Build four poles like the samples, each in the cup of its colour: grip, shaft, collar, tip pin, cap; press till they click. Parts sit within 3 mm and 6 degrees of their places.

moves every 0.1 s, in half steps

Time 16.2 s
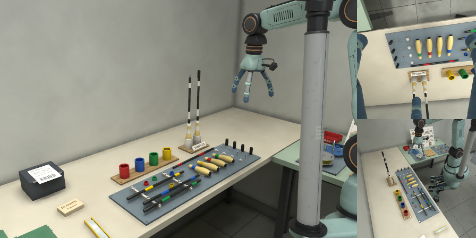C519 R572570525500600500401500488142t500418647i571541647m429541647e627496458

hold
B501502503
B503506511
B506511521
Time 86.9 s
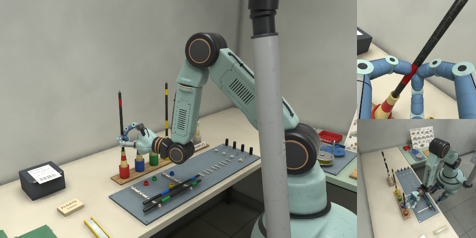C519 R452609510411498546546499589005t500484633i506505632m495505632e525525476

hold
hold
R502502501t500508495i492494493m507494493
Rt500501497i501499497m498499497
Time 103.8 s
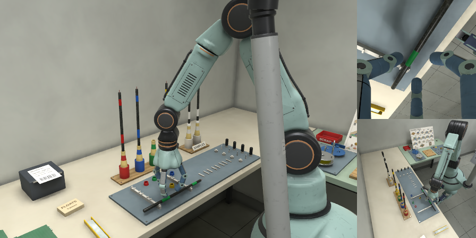C519 R497636465501600500571499429045t500470647i526515647m474516647e546503457

hold
R500514500500502500500t500505500i495497500m504497500
R501526498499502502500
R498532499t500505500
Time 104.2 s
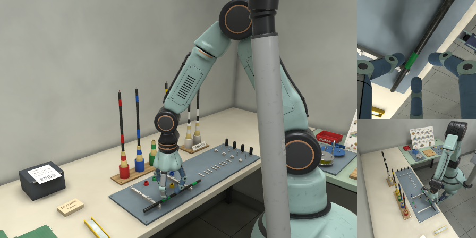C519 R497639465500600499570499429038t500473647i523514647m476514647e544504458

R500532500t500505500i495497500m504498500
R500528500t500504500m504498500
R500520500t500503499i497498499m503498499
R500510500t500510496i488493494m512493495
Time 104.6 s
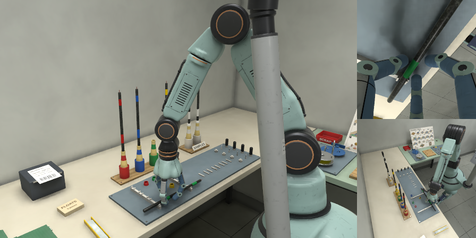C519 R497645465500600499570499429028t500478647i519511647m480511646e539507459

Rt500503499i496497498m504498499
Rt500507498i491494496m509495497
Rt500496502i506503503m496503503
Rt500495502
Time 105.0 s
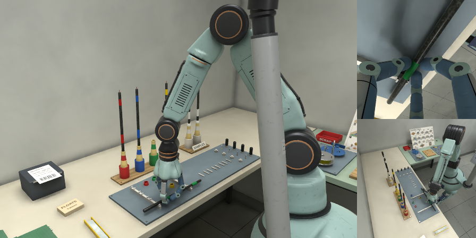C519 R497645465500600499570500429015t500483645i512507644m487508644e539507459

Rt500494502i508504503
Rt500500501i501501502m500500501
Rt500505500i497498500m504497500
hold
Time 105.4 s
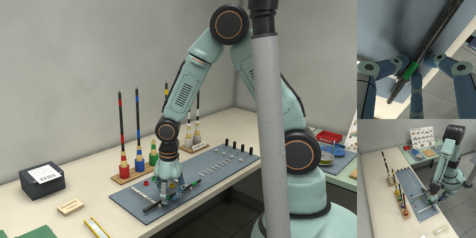C519 R497645465500600499570499429023t500480647i518510647m484510647e539507459

Rt500506500i495497500m505497500
Rt500505500i496498500m505497500
Rt500500499i496498500
Rt500499499i495497499m505497499
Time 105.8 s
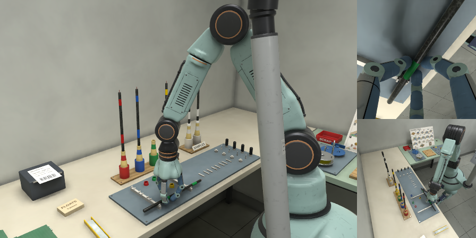C519 R497645465500600499570500429014t500483648i513508647m488507647e539507459

Ri499499499m506496499
hold
Rt500504499i497498499m502498499
Rt500508497i493496497m505496496
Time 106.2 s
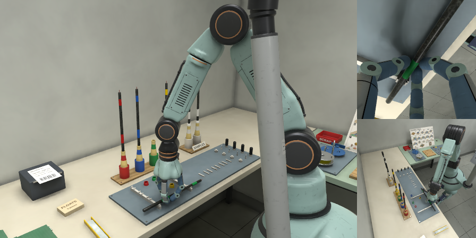C519 R497645465500600499570499429011t500481647i511506646m492505647e539507459

Rt500511495i489494494m509494493
hold
Rt500510496i493494496m508493495
Ri494494497
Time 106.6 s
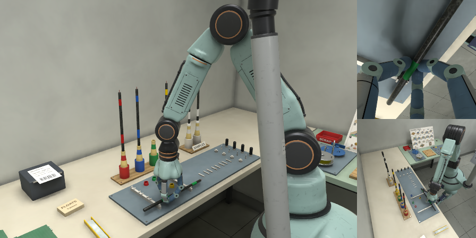C519 R497645465500600499570499429006t500484646i507505645m493505646e539507459

Rt500509496i495494497m507492495
hold
hold
R501486498
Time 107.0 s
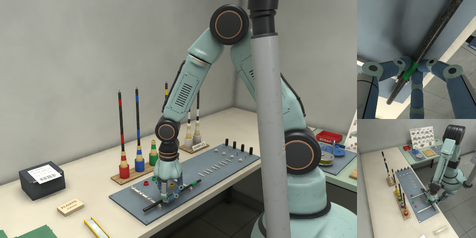C519 R497645465500600499570499429006t500483647i507505645m493505646e539507459

R501468498
R497456508507496500500i495493496m506492495
R493456524516488501500
R490454544527482504500
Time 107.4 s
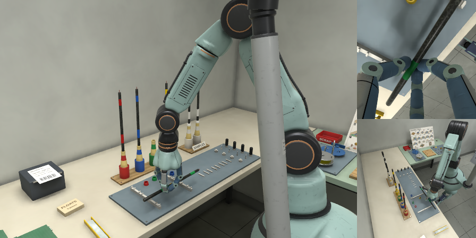C519 R496637467499600505573504432006t500483647i507505645m493505646e546503457

R488452560537476503500
R487448569545470502500
R484446576550466501500
R481446581554466498500
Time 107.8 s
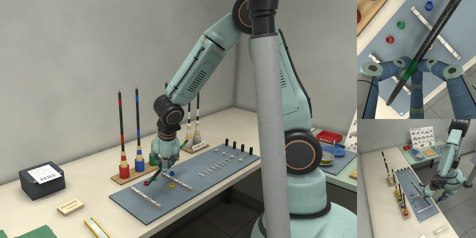C519 R493624485493592539587525457006t500483647i507505645m493505646e552500455

R480444586557466498500i496493497m505492496
R479442587561466496500
R479440587564466495500
R479442585565468493500
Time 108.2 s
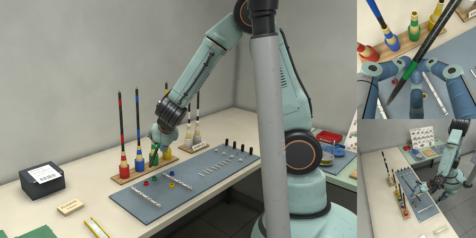C519 R488611505482567572594532494006t500483647i507504645m493504646e553500454

R480442583564470491500
R479442580566472489500
R480444579566474489500
R480448571564478491500
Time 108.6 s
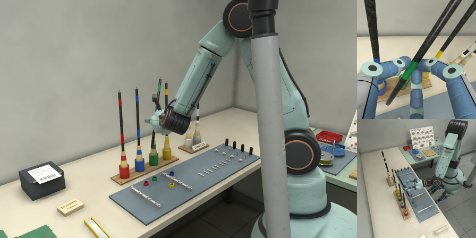C519 R483597523469530590595519526006t500483647i507504645m493504646e547503458

R483456564559482492500t500511495i497493497m504492496
R486468553550486491500
R490482539539490493500
R495498525525494495500t500510496i492496495m510495494
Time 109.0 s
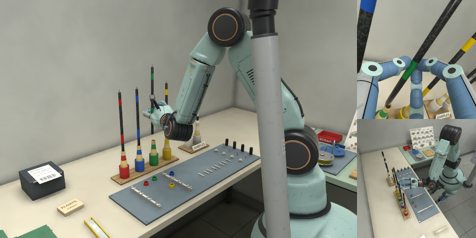C519 R480590533461502592592503539006t500483647i507504645m493504646e539509464

R498514513513498499500
R499514504
hold
Rt500509496i493494495m508492494
